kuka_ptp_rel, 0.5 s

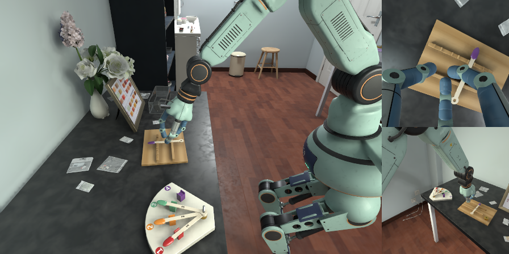R joints -15 27 102 0 17 89, 551 161 825, 37 14 -92, 27 -96 -4, 15, tips 0 -23 147, 10 6 147, -10 6 146. Torso joints 171. Base. Camera 348 760 1256, 17 -83 -53, -98 -21 1

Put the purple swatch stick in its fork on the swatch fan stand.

PTP_REL {A1 4.16, A2 10.52, A3 -21.71, A4 -1.34, A5 28.50, A6 -7.07}
GRIP(14.9)
